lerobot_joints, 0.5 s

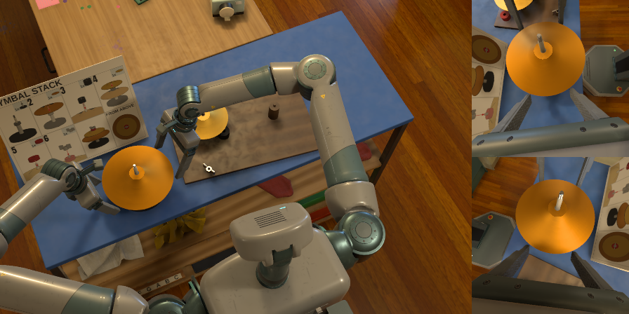R joints 96 18 -104 96 -77 59 -26, 582 55 77, -6 33 -94, 99 17 0, 108. L joints 112 58 -125 115 104 -53 148, 546 267 77, 6 -33 -94, -99 -17 0, 100. Torso joints 624. Base. Camera -245 254 1719, 41 -21 -89, -41 -91 2
{"right_j1.pos": 96.0, "right_j2.pos": 18.4, "right_j3.pos": -104.2, "right_j4.pos": 96.3, "right_j5.pos": -76.8, "right_j6.pos": 59.0, "right_j7.pos": -26.4, "right_grip.pos": 84, "left_j1.pos": 111.8, "left_j2.pos": 57.7, "left_j3.pos": -125.3, "left_j4.pos": 115.4, "left_j5.pos": 104.2, "left_j6.pos": -52.8, "left_j7.pos": 148.1, "left_grip.pos": 78, "t1.pos": 624.2, "forward.pos": 0.0, "left.pos": 0.0, "turn_left.pos": 0.0}

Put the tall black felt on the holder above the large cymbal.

{"right_j1.pos": 100.0, "right_j2.pos": 24.3, "right_j3.pos": -103.3, "right_j4.pos": 100.8, "right_j5.pos": -74.7, "right_j6.pos": 59.0, "right_j7.pos": -24.3, "right_grip.pos": 87, "left_j1.pos": 118.3, "left_j2.pos": 61.3, "left_j3.pos": -124.2, "left_j4.pos": 115.1, "left_j5.pos": 109.9, "left_j6.pos": -59.6, "left_j7.pos": 143.9, "left_grip.pos": 87, "t1.pos": 624.8, "forward.pos": -0.1, "left.pos": 0.0, "turn_left.pos": 0.0}
